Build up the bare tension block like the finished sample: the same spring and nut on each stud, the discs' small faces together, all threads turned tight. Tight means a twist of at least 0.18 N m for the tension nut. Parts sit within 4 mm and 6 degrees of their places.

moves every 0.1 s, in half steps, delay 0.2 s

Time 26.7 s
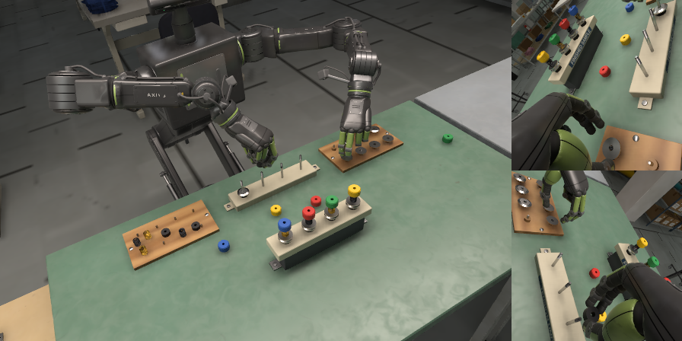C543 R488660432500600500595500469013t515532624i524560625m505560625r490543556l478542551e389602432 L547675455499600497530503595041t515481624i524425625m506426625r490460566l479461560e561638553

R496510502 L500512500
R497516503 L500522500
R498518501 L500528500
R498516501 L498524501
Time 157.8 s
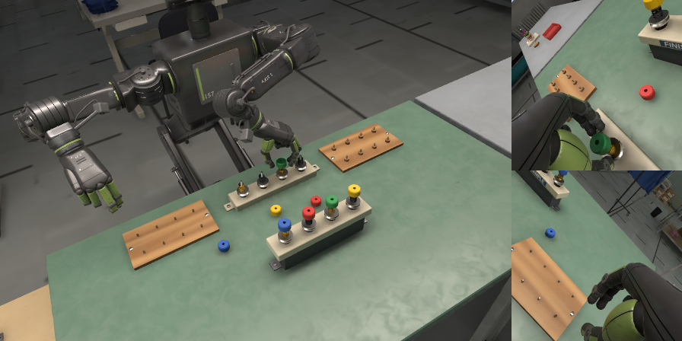C543 R403652398500600500567500426025t515527625i523566625m506567625r490541566l479538559e338638462 L500670439500600501409500459033t515477624i524430625m506429625r490460566l478461560e513615495

L502498504500476500500t500496500i500505500m500505500
Lt500496500i500505500m500505500
L499498503i500505500m500502500
L499498503t500496499i500502499m500502499
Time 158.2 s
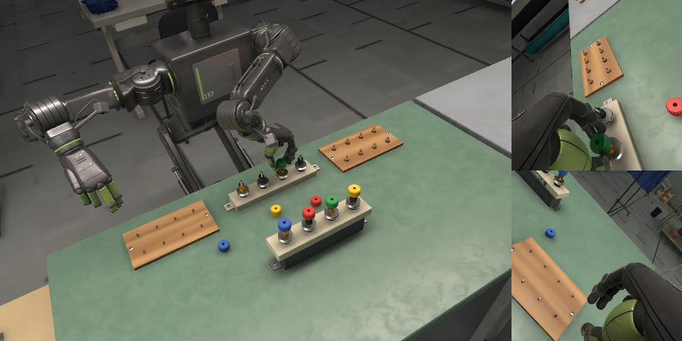C543 R403652398500600500567500426025t515527625i523566625m506567625r490541566l479538559e338638462 L501670439500600500421500439022t515473624i524436626m506435626r490460566l478461560e507615494

L499498503500506500500t501488497i499505498m500505498r500500497l501499498
L499498503500524500500t501482494i498509497m500509496
L500496504498548501500t501481494m499509496r500500497l501500497e537488510
L500496504499578503500i498511497m499511496r500500497l501500497e571500517
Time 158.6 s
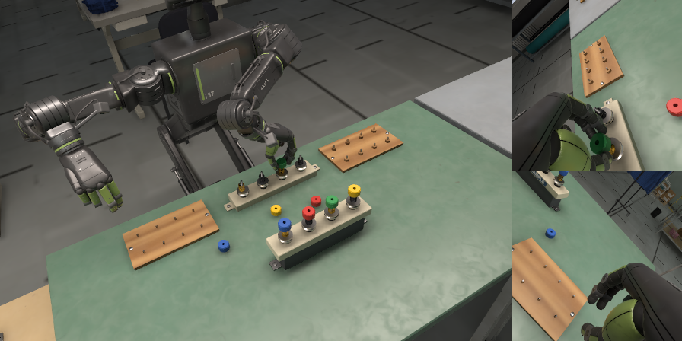C543 R403652398500600500567500426025t515527625i523566625m506567625r490541566l479538559e338638462 L500670439500600500418501442020t516471624i524436625m506435625r490460565l479461559e508614494

L502494504499600503500e587506523
L502494504498608501500r500500497l500500498e588502531
L500494504498610501500t500481494r500500497l500500498
L500494504500612500500
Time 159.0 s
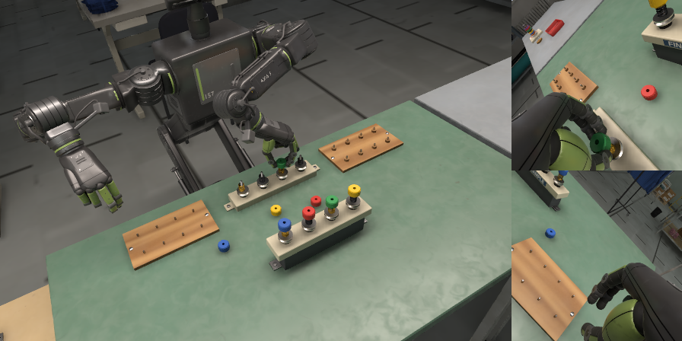C543 R403652398500600500567500426025t515527625i523566625m506567625r490541566l479538559e338638462 L500670439500600500400500500019t516470624i524437625m505437625r490460561l479460555e525614500

L500494504500612500500m500509496r500499497l500499498
L502494505500610500500
L502496505500610500500
L502496505500606500500t499481494r500499498l500499498
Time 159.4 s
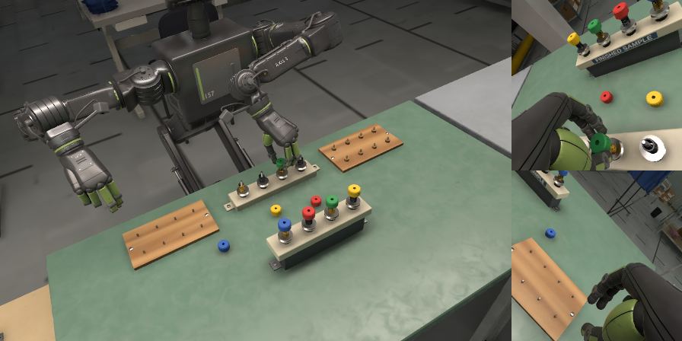C543 R403652398500600500567500426025t515527625i523566625m506567625r490541566l479538559e338638462 L500670439500600500433500574019t516470624i524437626m505436625r490459558l479460553e544615511

L502496505500602500500
L503496503501596502500
L503496503501592502500t499482494m500510496r499498499
L503496503501590502500
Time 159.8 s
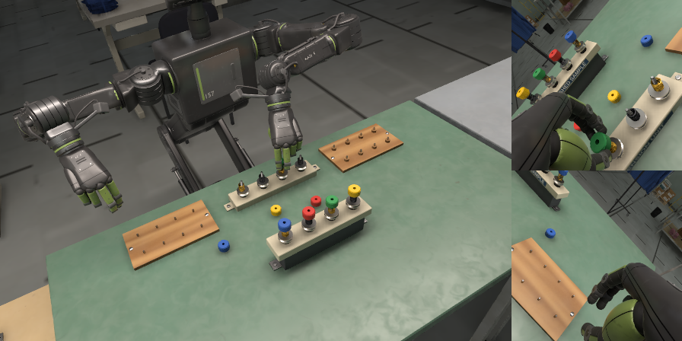C543 R403652398500600500567500426025t515527625i523566625m506567625r490541566l479538559e338638462 L501670439501600500504500600019t516470624i524436626m506436625r490458556l478459551e556624521

L503496503503590501500e500538491
L503496501503590501500
L504496500503592501500e472534460
L504496500503598501500
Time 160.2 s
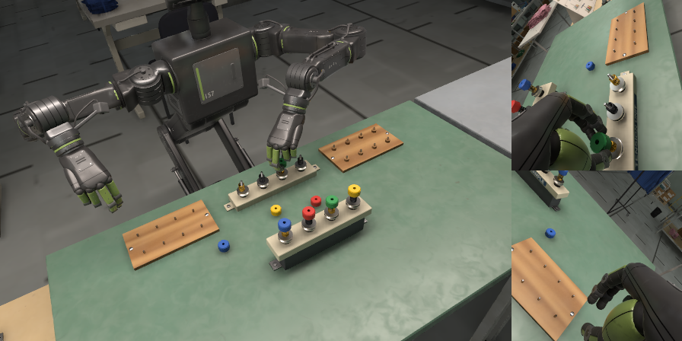C543 R403652398500600500567500426025t515527625i523566625m506567625r490541566l479538559e338638462 L501670439501600500571499570019t516470624i524436626m506436625r490457556l478459551e557633519

L504496500503600501500
L503496501503596501500t498484495m500509497
L503496501503580501500t499493498i499505499m500504499
L503496501503558501500t500501500i500499500m500499500e439482457
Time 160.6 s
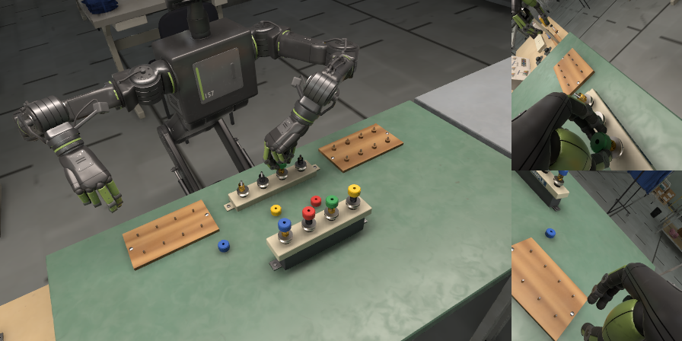C543 R403652398500600500567500426025t515527625i523566625m506567625r490541566l479538559e338638462 L501670439501600499599499515019t517469624i524436626m506436625r490457556l478459551e546638507

Re500504500 L501496502503518501500t500503500i500498500m500498500
L502498504502476499500t499505500i500496500m500496500
L502498504502436499500t499507500i499494499m500494499r500501502l500501501
L500496504500408500500t499505500r500502506l501502506e573494562
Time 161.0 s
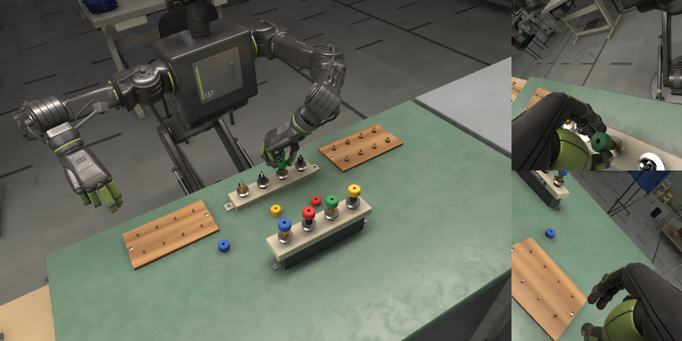C543 R403653398500600500567500426025t515527625i523566625m506567625r490541566l479538559e338638462 L501670438500600500599500486024t517472624i524433626m506433626r490457556l478459551e542637504

Re498500501 L499498507498398501500t499503500i500497499r500501504l500501504
L497498508499398503500t499501500i501500500m501500500r501503504l500501503e553462562
L495500504499402503500i500501500r501502504l500500502
L496496502499408503500
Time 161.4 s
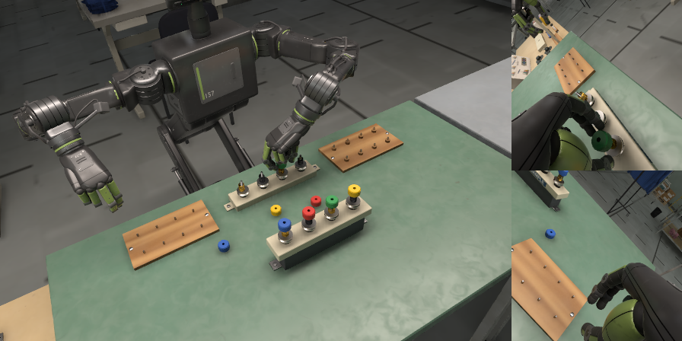C543 R403652398500600500567500426025t515527625i523566625m506567625r490541566l479538559e338638462 L502670439501600500587499550035t516477624i524427625m506428625r490458560l478460555e555633517

L497498503501414502500r500500502e500440520
L500498504501414502500r499499503l501500503
L497498503498414501500e481460491
L499498503498410501500e473484473
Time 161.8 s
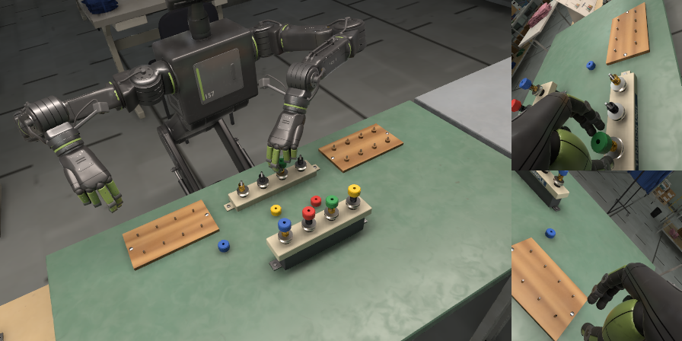C543 R403652398500600500567500426025t515527625i523566625m506567625r490541566l479538559e338638462 L501670439500600500537499593034t515478624i523428625m507429625r491461564l478460557e556620523

L500496500498400501500
L500496500500392500500
L498496501500388500500
L498498501500386500500
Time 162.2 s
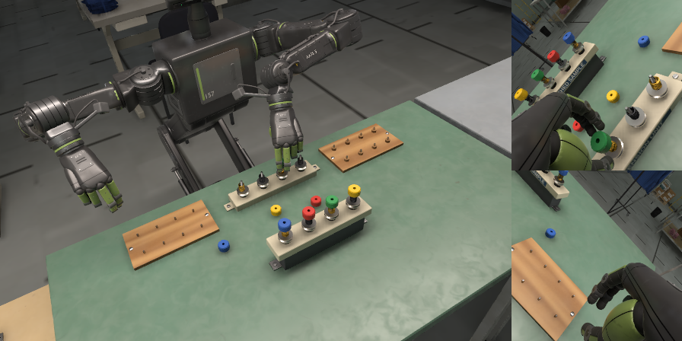C543 R403652398500600500567500426025t515527625i523566625m506567625r490541566l479538559e338638462 L501670439500600500469500595034t515478624i523428625m507429625r490460566l479460559e548615515

L500500500500386500500e407488438
L501498502502386499500
L501496502502388499500
L499500503502390499500
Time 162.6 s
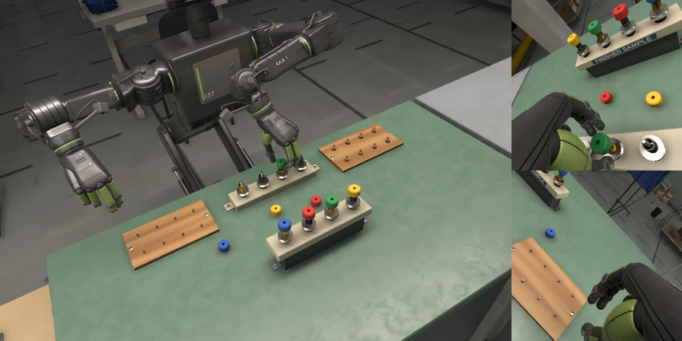C543 R403652398500600500567500426025t515527625i523566625m506567625r490541566l479538559e338638462 L501670439500600499409500541034t515478624i523428625m507429625r490460566l479460559e530613502

L499502503502398499500e415512465
L499502503500410500500t500496500i500504500m500505500e414490479
L501496502499432498500
L502496504500456500500t500496500i500504500m500505500
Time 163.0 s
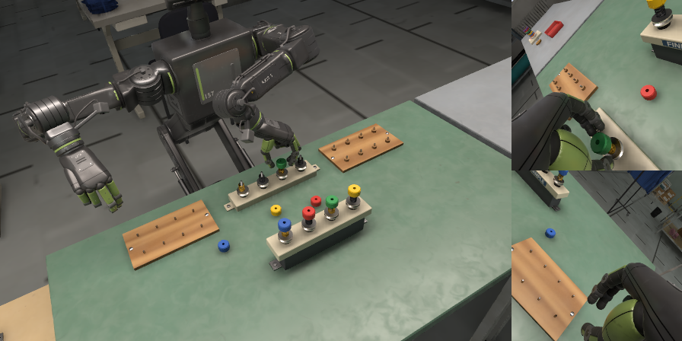C543 R403652398500600500567500426025t515527625i523566625m506567625r490541566l479538559e338638462 L500670439500600501407500464034t515477624i523428625m507429625r490460566l479460559e513615495

L502496504500478500500t500496500i500504500m500505500
Lt500496500i500504500m500505500
Li500504500m500501500
Lt500499500i500501500m500502499
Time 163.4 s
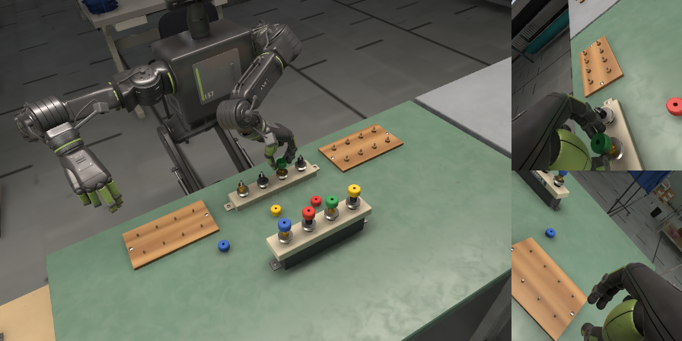C543 R403652398500600500567500426025t515527625i523566625m506567625r490541566l479538559e338638462 L500670439500600500421501439024t515473624i523434625m507435626r490460566l479460559e506615494

L501500502498508501500t500491498i500503499m499505498r500500498l500500499
L502500504498526501500t501486496i499506498m499508497r500500497l500500497
L500498504501550502500e540492511
L500498504501580502500t500487496i499507498m500508497r500500497e572508514
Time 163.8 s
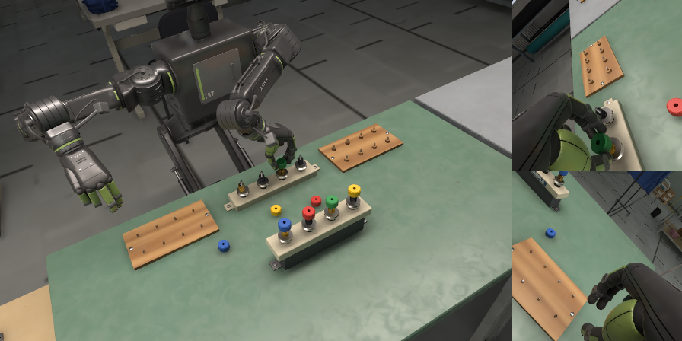C543 R403652398500600500567500426025t515527625i523566625m506567625r490541566l479538559e338638462 L500670439500600500418500443021t516471624i524435625m506435625r490460566l479460559e508613495

L502498504498602501500r500500497l501499498e589508524
L502496504498610501500t499486496m500509497l501499498e589502533
L502496504500610500500t499483495i499508498m500509497r500500497l501499498
L500496504500610500500t500481494m500510497l500500498
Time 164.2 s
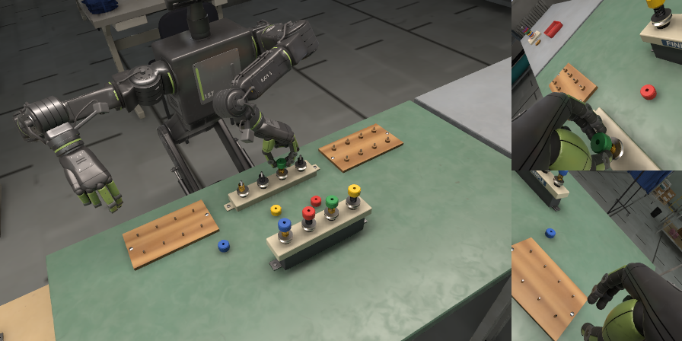C543 R403652398500600500567500426025t515527625i523566625m506567625r490541566l479538559e338638462 L500670439500600500400500502020t516471624i524436625m506436625r490460562l479460556e526614500

L500496504500612500500t500480494i499508498r500499497l500500498
L502498504500612500500m500510496l500500498
L502498504500610500500r500499498l500499498
L502498504500606500500
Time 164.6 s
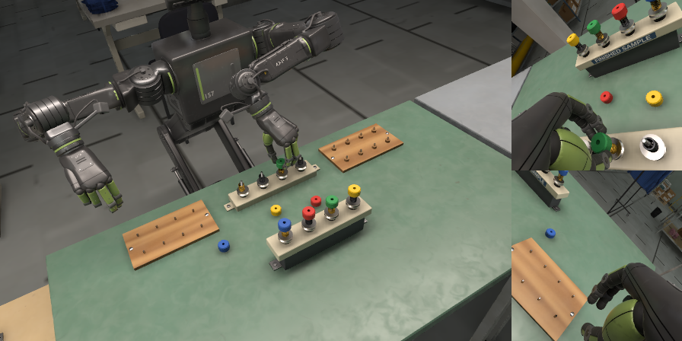C543 R403652398500600500567500426025t515527625i523566625m506567625r490541566l479538559e338638462 L501670439500600501434500575019t516470624i524436625m506436626r490459559l478459553e544615511

L502498504501602502500t499481494i498509497r500499498
L502498504501594502500
L502498504501588502500
L502498504503588501500r500498499l500500499
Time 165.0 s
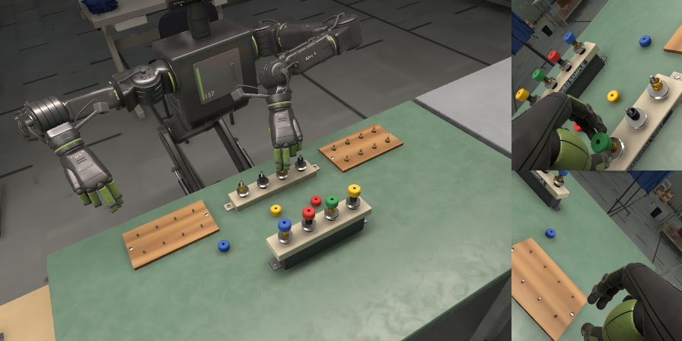C543 R403652398500600500567500426025t515527625i523566625m506567625r490541566l479538559e338638462 L501670439500600500506500600019t516470624i524436625m506436626r490458557l478458552e556624521

L503500503503588501500e500536491
L503500503503590501500
L503498501503594501500
L503498501503598501500e454530444
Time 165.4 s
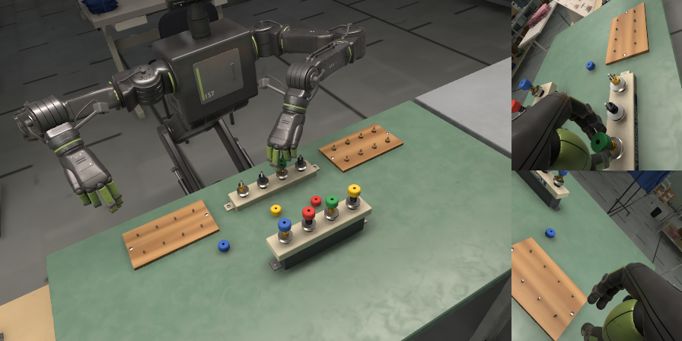C543 R403652398500600500567500426025t515527625i523566625m506567625r490541566l479538559e338637462 L501670439501600500565500576019t516470624i523435625m506436626r490457556l478458551e557633519

L503498501503600501500
L503498501503596501500t498484495i499509497m500510496
L501498502503580501500t499493498i499504499m500505498
L502498504503558501500t500501500i499500500m500499500e441484456
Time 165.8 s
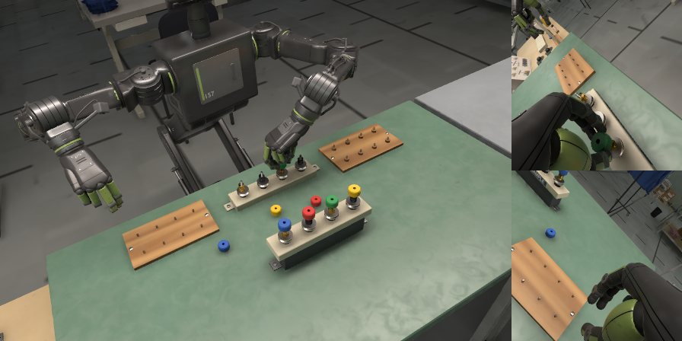C543 R403652398500600500567500426025t515527625i523566625m506567625r490541566l479538559e338638462 L501670438500600499599500515019t516469624i524435625m506436626r490456556l478458551e546638507

Re498500501 L502498504502520499500t500503500i500498500m500498500
L502498504502478499500t500505500i500496500m500496500
L501500506502436499500t499507500i500494500m500493500r500501502l500501501
L501498506502406499500i500494500m500494499r500502506l501502505e573498562
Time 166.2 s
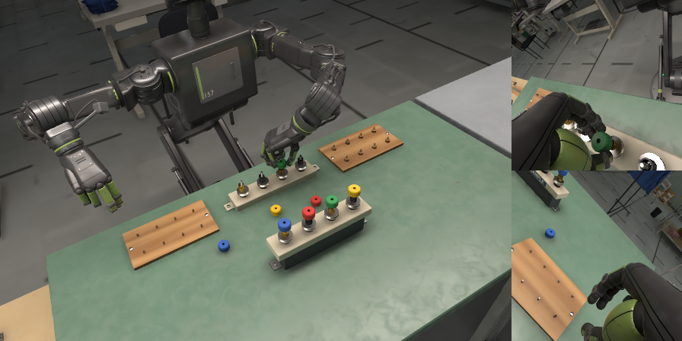C543 R403652398500600500567500426025t515527625i523566625m506567625r490541566l479538559e338638462 L501670438500600499599500486024t517472624i524432626m506433626r490456556l478458551e542637504

L499498507501396502500t499503500i500498500m500497499r500502504l501501504
L496496506499398503500i500501500m500500499r500502506l500500505e554462564
L495498504498404501500m500501500r500501505l500501504
L497498503498410501500r500501505l501501504e515436535
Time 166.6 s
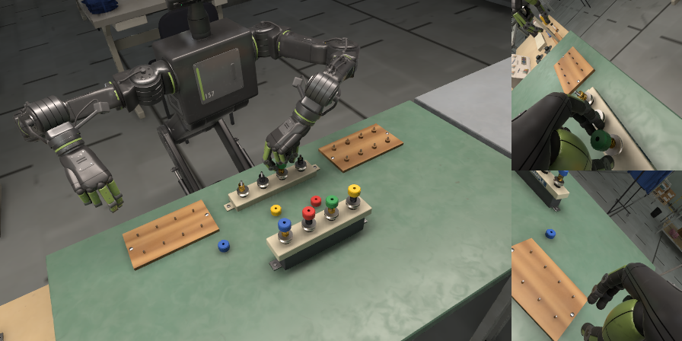C543 R403652398500600500567500426025t515527625i523566625m506567625r490541566l479538559e338638462 L502670439500600500587499550036t516478624i524427626m506427625r490459560l478460555e556633517

L497498503499414503500r500500502
L499496503499414503500r500500501
L499498503501414502500l500500501e478460490
L499498503500410500500e470480472
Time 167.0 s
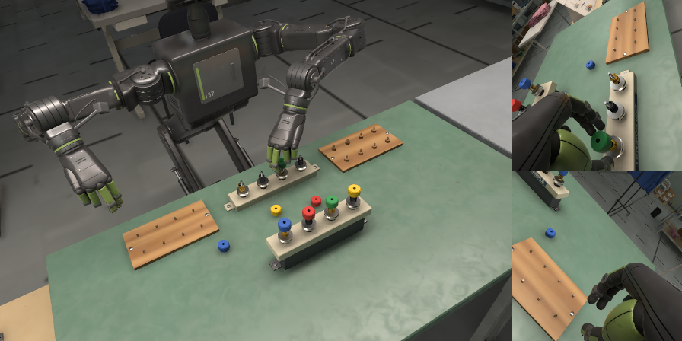C543 R403652398500600500567500426025t515527625i523566625m506567625r490541566l479538559e338638462 L501670439500600500538500593035t516478624i524428626m506428625r490460565l479461559e557621523

L498496501500400500500
L498496501498390501500
L498496501498386501500
L500498500500386500500
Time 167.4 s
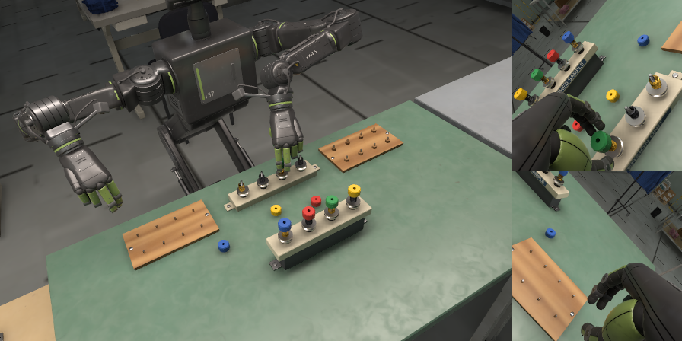C543 R403652398500600500567500426025t515527625i523566625m506567625r490541566l479538559e338638462 L501670439500600501469499595035t516478624i524428626m506428625r490460566l479461560e548615515

L500498500502388499500e409492437
L501498502502388499500
L499498503500388500500
L499500503500390500500
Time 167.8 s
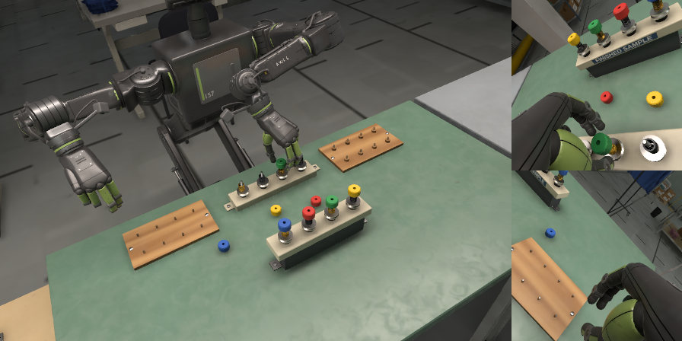C543 R403652398500600500567500426025t515527625i523566625m506567625r490541566l479538559e338638462 L501670439500600500409500541035t516478624i524428626m506428625r490460566l479461560e530614502

L499500503502396499500e412512464
L499500503502410499500t499495500i500506500m500505500
L501498502500432500500
L502498504500456500500i500506500m500505500
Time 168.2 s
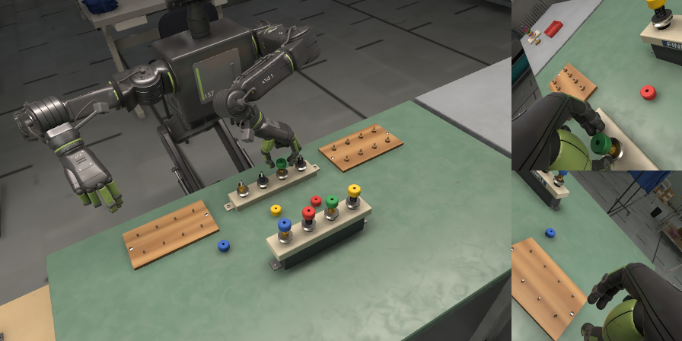C543 R403652398500600500567500426025t515527625i523566625m506567625r490541566l479538559e338638462 L500670439500600501407500464034t516478624i524429626m506428625r490460566l479461560e513616495

L502496504500478500500t500496500i500506500m500505500
Lt500496500i500506500m500505500
Lt500499500i500501499m500505500
Lt501495499i499504499m500502499
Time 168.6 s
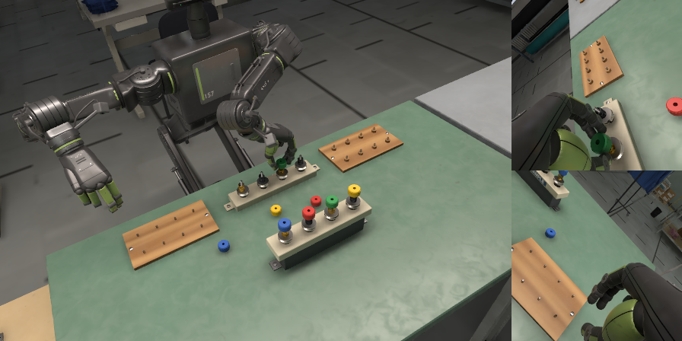C543 R403652398500600500567500426025t515527625i523566625m506567625r490541566l479538559e338638462 L500670439500600500421500439023t515473624i524436626m506435625r490460566l479461560e507615494

L499498503498508501500t502487496i499507497m500505497r500500497l500500498
L499498503498526501500t502483495i499509497m500507496l501500497
L500498504500550500500t501487496m500506497e537494510
L502498504500580500500r500500497l501499497e570508515
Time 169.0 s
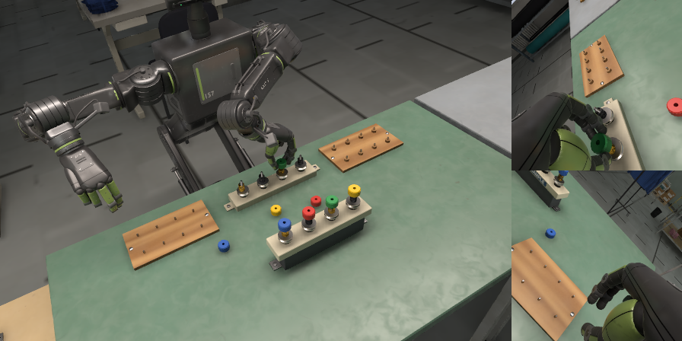C543 R403652398500600500567500426025t515527625i523566625m506567625r490541566l479538559e338638462 L500670439500600500418500443020t515471624i524436626m506436625r490460564l479461559e509613494

L501496502498602501500t500486496m499506498e587506525
L501496502498610501500t501484495i498510497m499507497r500500497l500500498e589500533
L500496504500610500500t502482495m499508497r500500497l500500498
L500496504500610500500t502482494i498510497m500508497l500500498
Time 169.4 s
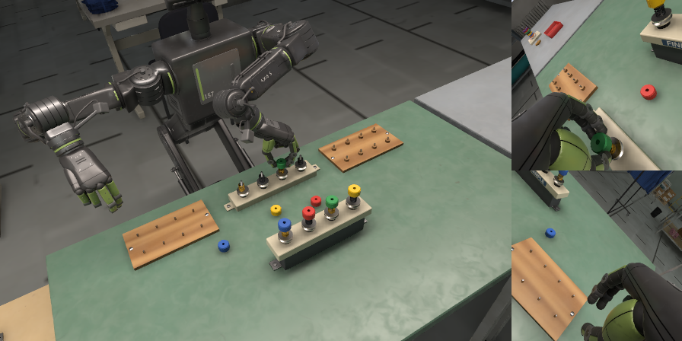C543 R403652398500600500567500426025t515527625i523566625m506567625r490541566l479538559e338638462 L500670439500600500400500502020t515471624i524437625m506436625r491460561l479460555e526614500

L500496504500612500500i498511497r499499497l500499498
L502496504500612500500l500499498
L502496504500610500500
L502498504500606500500
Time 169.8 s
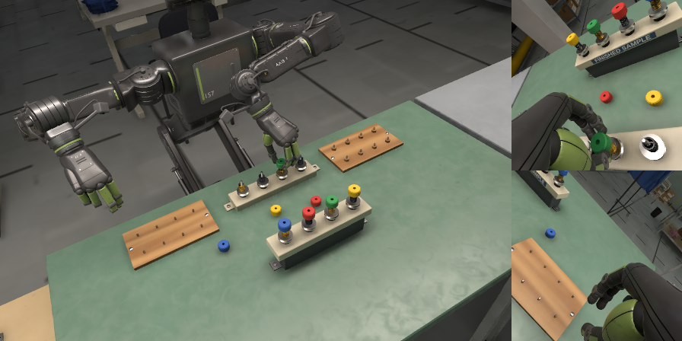C543 R403652398500600500567500426025t515527625i523566625m506567625r490541566l479538559e338638462 L501670439500600500434500575019t515470624i524436626m506436625r490459558l479460553e544616511

L502498504501602502500t500483495r500498499l500499499
L502498504501594502500
L502498504500588500500
L502498504502586499500
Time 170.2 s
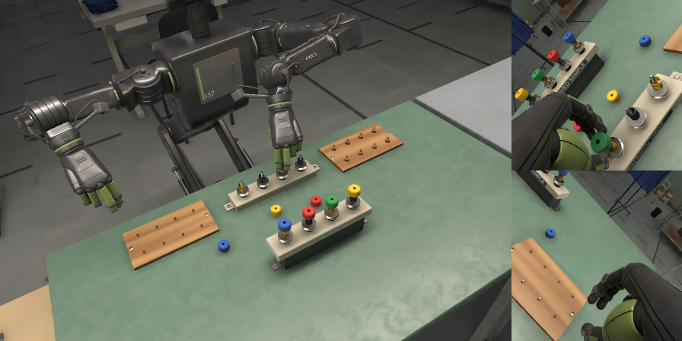C543 R403652398500600500567500426025t515527625i523566625m506567625r490541566l479538559e338638462 L501670439500600500506500600019t515470624i524436626m506436625r490458556l478459551e557624521

L502498504503586501500e500538491
L502498504503586501500
L503498503503592501500e472530462
L503498501503598501500
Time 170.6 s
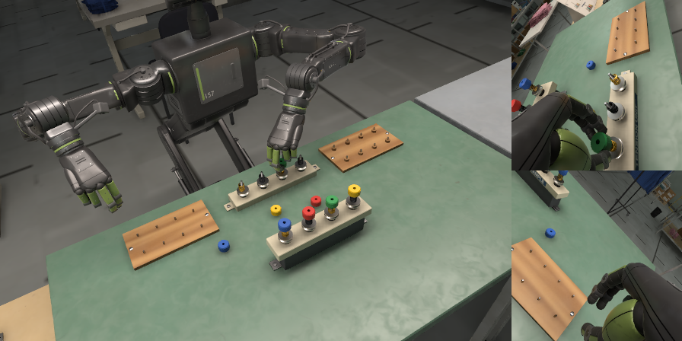C543 R403652398500600500567500426025t515527625i523566625m506567625r490541566l479538559e338638462 L501670439501600499564500577019t515470624i524436626m506436625r490457556l478458551e557633520

L503498501503600501500
L503498501503598501500t500484495
L501498502503582501500t500492498i499506499m500504499
L502498504502560499500t500501500i499500500m500499500e440484452
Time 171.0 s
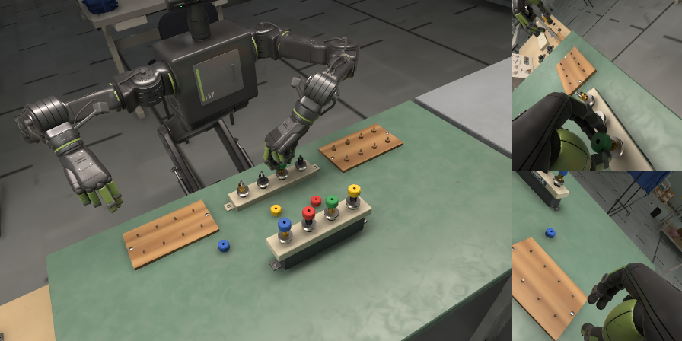C543 R403652398500600500567500426025t515527625i523566625m506567625r490541566l479538559e338639461 L501670438500600499599500517019t516470624i524436626m506436625r490457556l478458551e546638507

L502498504502524499500t500503500i500498500m500498500
L502498504502482499500t499505500i500496500m500496500
L502500505502440499500t499507500i500494499m500494500r500501502l500501502
L501498506502410499500t499505500i499494499m500494500r500501504l501502503
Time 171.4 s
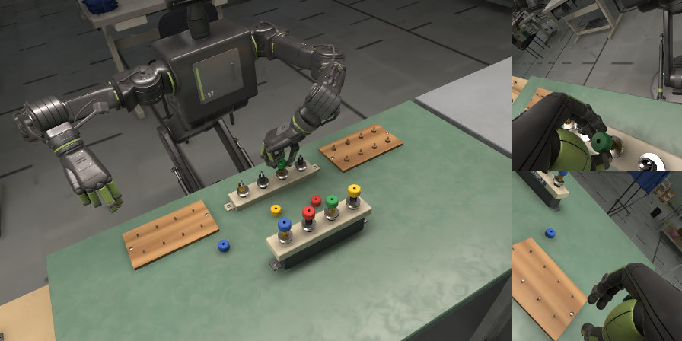C543 R403652398500600500567500426025t515527625i523566625m506567625r490541566l479538559e338638462 L501670438500600499599500485024t516472624i524433626m506433625r490457556l478458551e542636504

L499498507501398502500m500497500r500503505l501502505e568486564
L496498506499398503500i499500500r500501506l500501503e553458562
L495498504498404501500i500502500m500501500
L495496504498410501500r500499503l500500502
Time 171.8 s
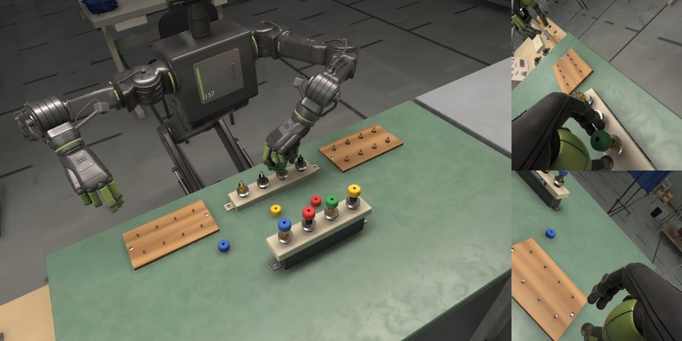C543 R403652398500600500567500426025t515527625i523566625m506567625r490541566l479538559e338639461 L502671439501600500588499548035t515477624i523427625m506428625r490460561l479460555e555633517

L497498503499414503500r500500502
L499498503499416503500r500500502
L499498503501416502500l501500502
L499496503500412500500e474476474
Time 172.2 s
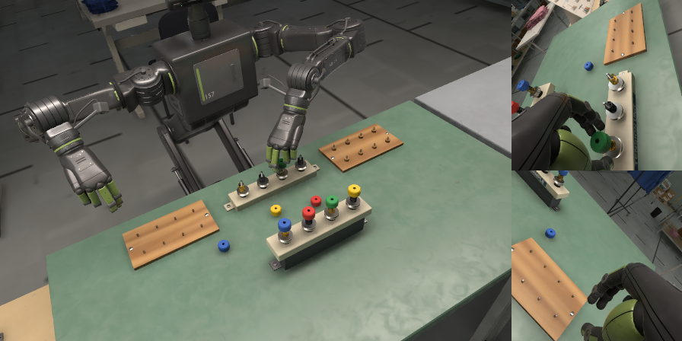C543 R403652398500600500567500426025t515527625i523566625m506567625r490541566l479538559e338639461 L501670439500600500540500592034t515478624i523429625m506428625r490459565l478461557e557622523

L498496501500402500500
L498498501498392501500l500500501
L498498501498388501500
L500496500500388500500
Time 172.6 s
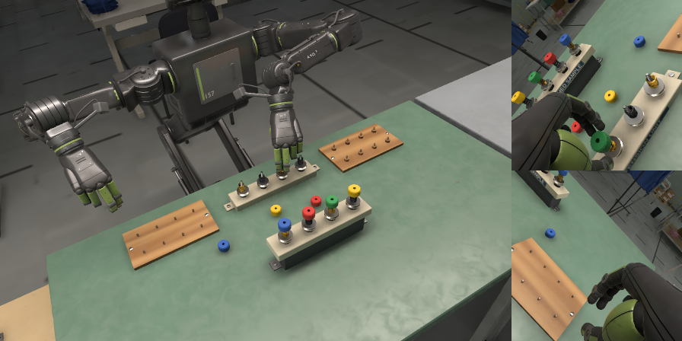C543 R403652398500600500567500426025t515527625i523566625m506567625r490541566l479538559e338638462 L501671439500600500463500593034t515478624i523429625m506428625r490459566l479461559e549616515

L500498500502386499500e407486438
L501498502502386499500
L499498503500388500500
L499500503500390500500
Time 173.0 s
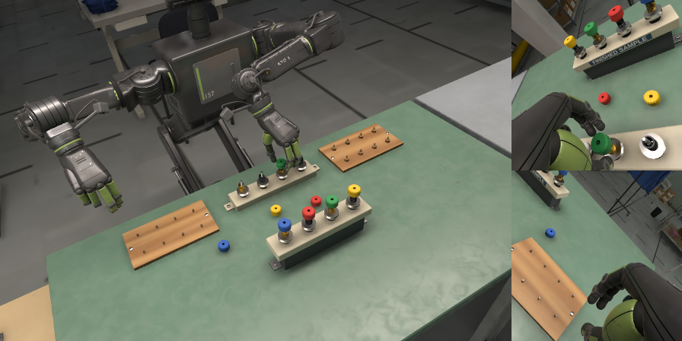C543 R403652398500600500567500426025t515527625i523566625m506567625r490541566l479538559e338638462 L501670439500600500411500545034t515478624i523429625m506428625r490459566l479461559e531613503

L499502503502396499500e415518461
L500500504503406501500t500496500i500505500m500505500e411494471
L499496503500426500500
L501496502500450500500i500505500m500505500
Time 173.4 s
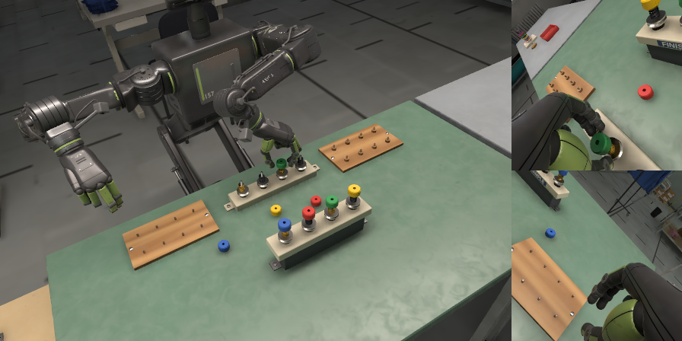C543 R403652398500600500567500426025t515527625i523566625m506567625r490541566l479538559e338638462 L500671439500600501408500460032t515477624i524430625m506429625r490459566l479461559e514616495

L502498504500474500500t500497500i500505500m500505500
Lt500497500i500505500m500505500
Lt500497501i500500499m500501500
Lt501500500i500501499m500502499
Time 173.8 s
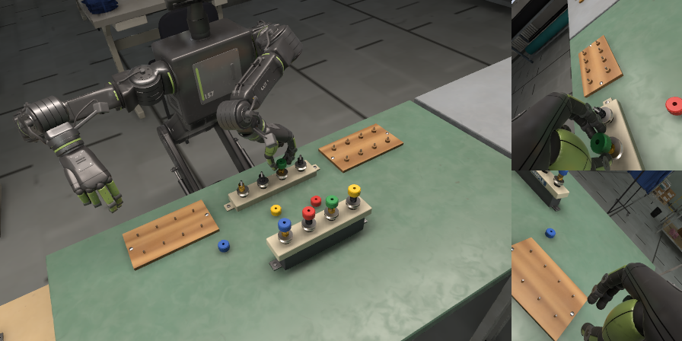C543 R403652398500600500567500426025t515527625i523566625m506567625r490541566l479538559e338638462 L500670439500600500421500439023t515473624i524435626m506435626r490459566l479461559e507615494

L499498503500504500500t501493498i499505499m500505498r500500499l500500499
L499498503500522500500t501485495i499509498m500509496r500500497l500500497
L501498502500546500500t501481494i498511497m500511496l501500497e531490511
L502498504500574500500t501483495r500500497e564500516
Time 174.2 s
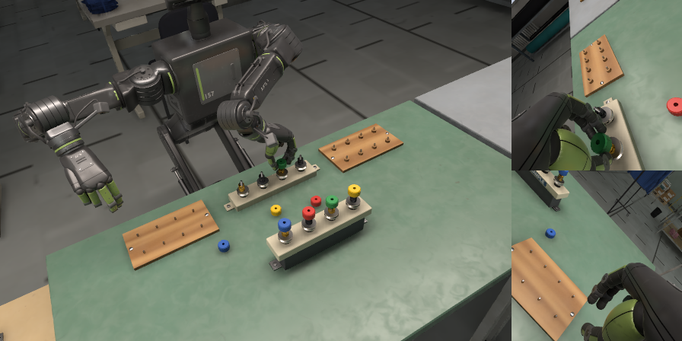C543 R403652398500600500567500426025t515527625i523566625m506567625r490541566l479538559e338638462 L500670439500600500419500442021t516471624i524436625m506436626r490459565l478461559e508614494

L502496504499598503500t501483495i498511497r500500497l501499498e587506523
L501496502499610503500i499511497l501499498e591502532
L499496503498610501500t500482494r500500497l500500498
L499496503498610501500l500500498
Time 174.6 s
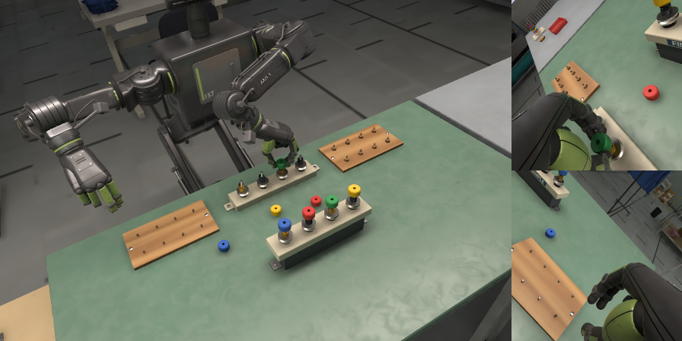C543 R403652398500600500567500426025t515527625i523566625m506567625r490541566l479538559e338638462 L501671439500600501400500498019t516471624i523437625m506437625r490459561l479460556e525614499

L500496504500610500500r500499497l500500498e585510550
L500496504500604500500
L500496504500594500500t501486496i499507498m499507497r500500498l500500499
L500496504500572500500t500495499i499503499m500503499r500501501
